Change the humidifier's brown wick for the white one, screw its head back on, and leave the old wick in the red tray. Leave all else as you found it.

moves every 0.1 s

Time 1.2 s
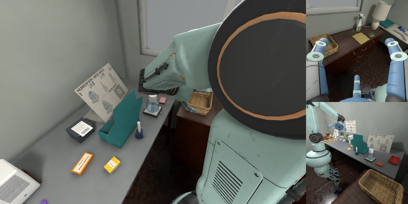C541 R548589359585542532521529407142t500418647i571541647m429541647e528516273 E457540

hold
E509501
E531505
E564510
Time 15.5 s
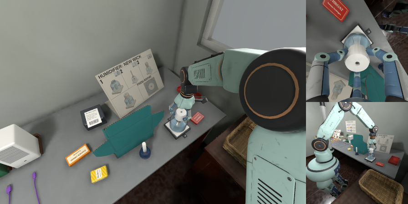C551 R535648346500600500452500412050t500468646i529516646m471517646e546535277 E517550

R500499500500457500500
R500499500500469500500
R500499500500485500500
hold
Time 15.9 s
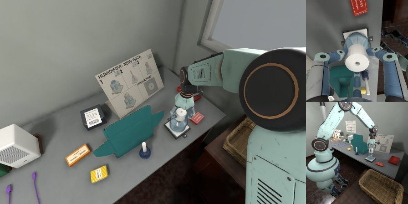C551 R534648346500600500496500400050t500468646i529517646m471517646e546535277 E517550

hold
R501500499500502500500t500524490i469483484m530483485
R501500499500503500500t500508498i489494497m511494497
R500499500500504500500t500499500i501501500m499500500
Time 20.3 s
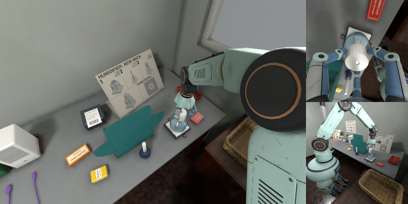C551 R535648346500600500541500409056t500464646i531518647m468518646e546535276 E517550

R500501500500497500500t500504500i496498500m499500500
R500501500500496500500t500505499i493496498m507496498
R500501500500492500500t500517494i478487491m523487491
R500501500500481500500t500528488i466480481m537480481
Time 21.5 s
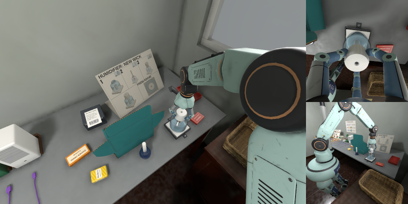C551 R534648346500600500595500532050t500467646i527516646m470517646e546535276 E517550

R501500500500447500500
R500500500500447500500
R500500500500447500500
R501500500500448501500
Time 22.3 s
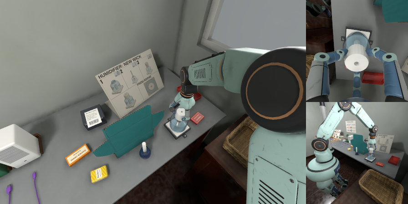C551 R534648346500600500466500594050t500467646i528516646m470517646e546535276 E517550

R501500501500447500500
R500500501500447500500
R500500501500447500500
R500500501500447500500
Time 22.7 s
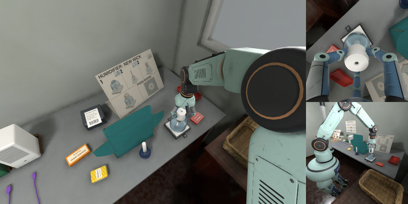C551 R535648346500600500413500550050t500467646i528516646m470517646e546535276 E517550

R500500500500447500500
R500500500500448500500
R500500500500447500500
R500500501500446500500
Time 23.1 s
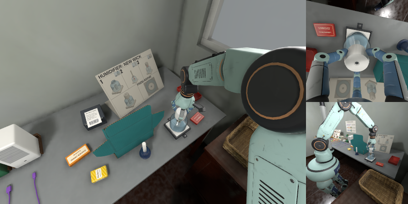C551 R535647346500600500407500463050t500467646i528516646m470517646e546535276 E517550

R500500501500447500500
R500500500500447500500
R500500500500448500500
R500499500500454500500
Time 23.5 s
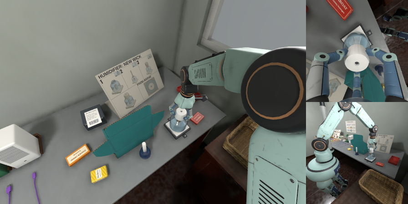C551 R535647346500600500461500408050t500467646i528516646m470517646e546535276 E517550

R500500500500463500500
R500500500500478500500
R500500500500492500500
hold
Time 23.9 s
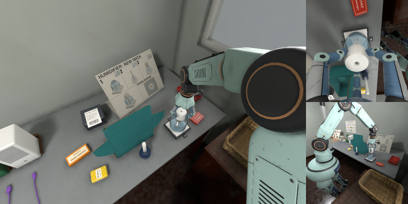C551 R535647346500600500496500400050t500467646i527516646m470517646e546535276 E517550

hold
R500500500500502500500t500524490i472482485m530483485
R500500500500503500500t500508498i490493497m511494497
R500500500500504500500t500499500i500501500m499500500
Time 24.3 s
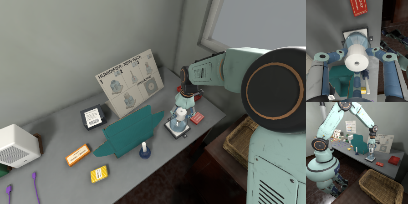C551 R535647346500600500494500400051t500467646i528516646m470518646e546535276 E517550

R500500500500507500500t500497500i502502500m497501500
R500500500500517500500t500496500i503503500m496502500
R500500500500527500500t500494500i506504500m495502500
R500500500500536500500
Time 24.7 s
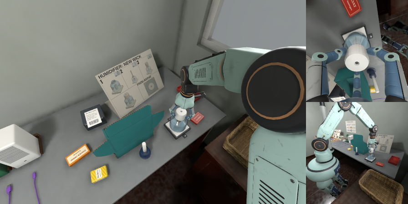C551 R535647346500600500470500405061t500462646i532519646m466520646e546535276 E517550

R500500500500541500500t500498500i503502500m499501500
R500499500500543499500
R500499500499544499500
R500500500500544500500
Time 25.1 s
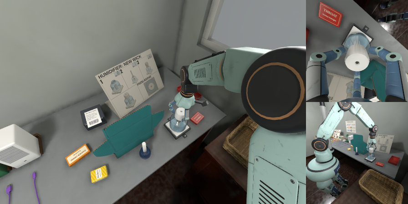C551 R535647346500600500419500441066t500459646i535521646m464521646e546535276 E517550

R500500500500543500500
R500499500500539500500
R500500500500532500500
R500500500500518500500
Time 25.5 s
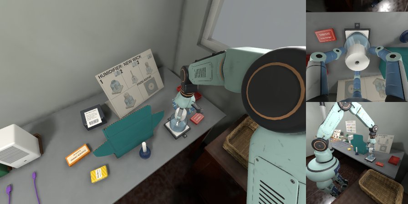C551 R535647346500600500400500490065t500459646i535521646m465521646e546535276 E517550

R500500500500506500500
hold
hold
R500500500500498500500t500504500i496497500m503498500
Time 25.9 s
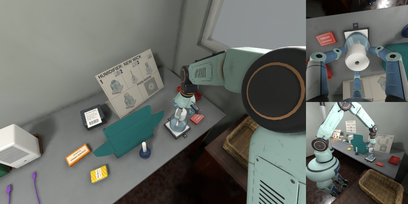C551 R535647346500600500400500501065t500459646i535521646m465521646e546535276 E517550

R500500500500497500500
R500501500500497500500t500504500i496498500m503498500
R500501500500496500500t500504500i496498500m503498500
R500501500500496500500i496498500m503498500
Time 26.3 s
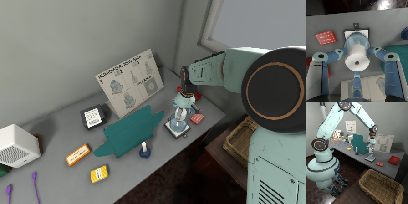C551 R535647346500600500400500496056t500464646i531518646m468519646e546535276 E517550

R500500500500496500500t500504500i501500500m503498500
R500500500500496500500t500505499i493495498m507496499
R500501500500493500500t500517495i477486491m522488492
R500500500500484500500t500528488i465479480m535481481
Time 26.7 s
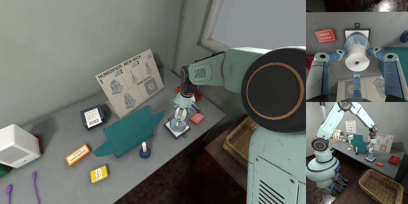C551 R535647346500600500400500490053t500466646i530518646m469517646e546535276 E517550

R500500500500474500500t500531485i462477476m538479477
R500500500500466500500t500530486m538480478
R500499500500460500500
R500499500500458500500i464476477
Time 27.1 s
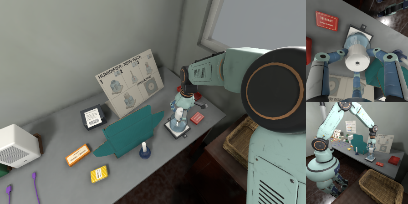C551 R535647346500600500418500443050t500468646i528518646m470516646e546535276 E517550

R500499500500458501500
R500498500500457501500
R500498500500458500500
R500498500500463500500
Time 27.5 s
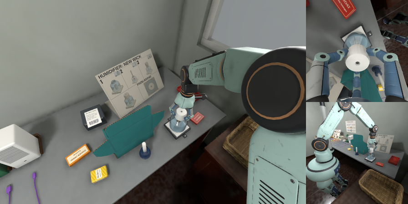C551 R535647346500600500461500408050t500468646i528518646m470517646e546535276 E517550

R500499500500470500500
R500497500500482500500
R500495500
R500495500
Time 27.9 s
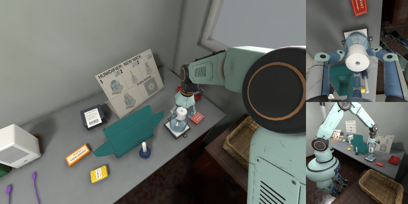C551 R534645346500600500496500400050t500468646i529518646m471517646e546534275 E517550

R500496499
hold
R500499500i464476477m537481478
hold
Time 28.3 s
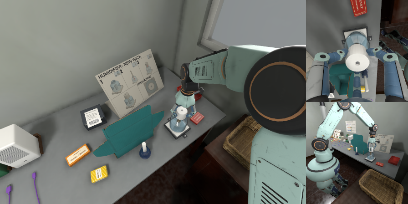C551 R534644346500600500496500400050t500468646i529517646m471517646e546534275 E517550

hold
hold
R500490500
R500480501500501500500
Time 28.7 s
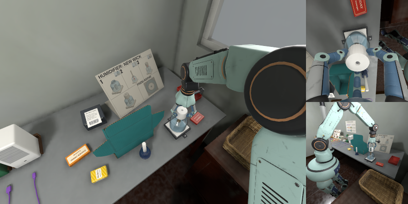C551 R535643346500600500496500400050t500468646i529517646m471517645e546533274 E517550

R498479505500508500500
R496485512500517500500
R494494520500529500500
R492501527500538500500
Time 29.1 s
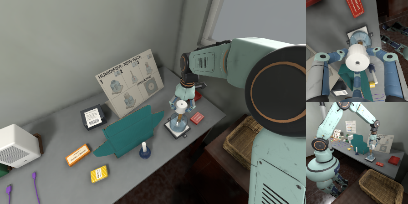C551 R533636351500600500471500404050t500468646i529517646m471517645e546534275 E517550

R490507529500542500500
R490511529500543500500
R491515529500543500500
R491519529500543499500
